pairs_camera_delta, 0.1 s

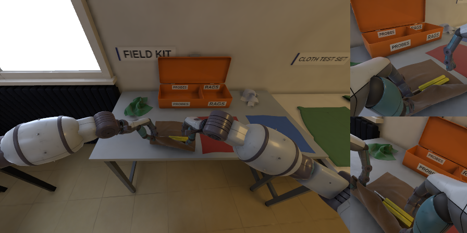R 59 107 649, -20 71 67, -18 -70 69, 36, tips 22 30 153, 30 87 155, 6 86 155. L -115 114 674, 47 73 50, -31 67 -68, 0, tips 22 -53 152, 29 -71 155, 6 -68 153. Base. Head 0 45. Camera 1447, 0 -71 -71

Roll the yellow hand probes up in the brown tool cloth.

R: position x=-3 y=+17 z=+5 rotation rx=-0.2 ry=+4.4 rz=+6.2 grip=-1 thumb thumb_x=+0 thumb_y=+0 thumb_z=+0 index index_x=+0 index_y=+0 index_z=+0 middle middle_x=+0 middle_y=+0 middle_z=+0 | L: position x=+0 y=+0 z=+0 thumb thumb_x=+1 thumb_y=-9 thumb_z=-3 index index_x=+0 index_y=+9 index_z=-3 middle middle_x=+0 middle_y=+1 middle_z=+0 | base forward=+0 left=+0 turn_left=+0.0
